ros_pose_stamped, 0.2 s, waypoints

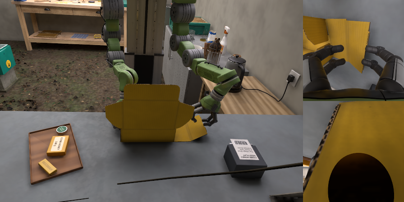R 579 -120 14, 55 -8 -83, 6 100 -6, 5, tips 18 -14 128, 18 7 125, -18 8 128, -18 -14 129. L 557 243 55, 1 -37 -93, -1 93 -37, 47, tips 18 33 132, 18 -29 131, -18 -27 130, -18 28 130. Base. Camera 1347 -78 674, -84 9 -54, 7 100 6
right_pose: {position: {x: 0.5792, y: -0.1203, z: 0.0143}, orientation: {x: 0.020, y: 0.956, z: -0.038, w: 0.291}}
right_gripper: {position: 0.0053}
right_thumb: {thumb_x: 0.0176, thumb_y: -0.0143, thumb_z: 0.1282}
right_index: {index_x: 0.0184, index_y: 0.0069, index_z: 0.1252}
right_middle: {middle_x: -0.0184, middle_y: 0.0077, middle_z: 0.1280}
right_ring: {ring_x: -0.0184, ring_y: -0.0137, ring_z: 0.1288}
left_pose: {position: {x: 0.5573, y: 0.2427, z: 0.0545}, orientation: {x: -0.004, y: 0.982, z: -0.189, w: 0.002}}
left_gripper: {position: 0.0467}
left_thumb: {thumb_x: 0.0180, thumb_y: 0.0335, thumb_z: 0.1320}
left_index: {index_x: 0.0184, index_y: -0.0292, index_z: 0.1308}
left_middle: {middle_x: -0.0184, middle_y: -0.0273, middle_z: 0.1298}
left_ring: {ring_x: -0.0184, ring_y: 0.0283, ring_z: 0.1300}
base: {forward: 0.0000, left: 0.0000, turn_left: 0.000}

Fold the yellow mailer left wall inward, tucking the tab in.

right_pose: {position: {x: 0.5742, y: -0.1207, z: -0.0057}, orientation: {x: 0.023, y: 0.958, z: -0.037, w: 0.283}}
right_gripper: {position: 0.0000}
right_thumb: {thumb_x: 0.0180, thumb_y: -0.0025, thumb_z: 0.1219}
right_index: {index_x: 0.0184, index_y: -0.0054, index_z: 0.1181}
right_middle: {middle_x: -0.0184, middle_y: -0.0104, middle_z: 0.1171}
right_ring: {ring_x: -0.0184, ring_y: 0.0063, ring_z: 0.1172}
left_pose: {position: {x: 0.5587, y: 0.2544, z: 0.0354}, orientation: {x: -0.004, y: 0.989, z: -0.150, w: 0.002}}
left_gripper: {position: 0.0458}
left_thumb: {thumb_x: 0.0180, thumb_y: 0.0305, thumb_z: 0.1318}
left_index: {index_x: 0.0184, index_y: -0.0312, index_z: 0.1308}
left_middle: {middle_x: -0.0184, middle_y: -0.0313, middle_z: 0.1308}
left_ring: {ring_x: -0.0184, ring_y: 0.0311, ring_z: 0.1310}
base: {forward: 0.0000, left: 0.0001, turn_left: 0.000}
